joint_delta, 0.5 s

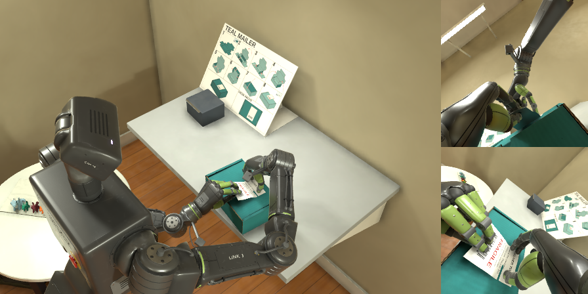R joints 67 19 -67 71 86 -65 -37, 547 1 888, 0 1 -100, 18 98 1, 42, tips 15 18 124, 23 75 125, 6 75 125, -10 40 66, -21 39 59. L joints 6 14 -54 103 82 49 -80, 469 2 905, 94 -11 -31, -31 5 -95, 0, tips 15 -40 124, 23 -50 126, 7 -51 126, -10 -43 56, -22 -42 51. Torso joints 415. Base. Camera -168 -710 2047, 45 55 -70, 77 -64 -1

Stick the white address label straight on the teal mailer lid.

R498501500500500501499499t499500500i500500500m500500500r500500500l500500500 L499499500501500500498500t501489496i498506498m499505498r500500499l501500500 B500500500
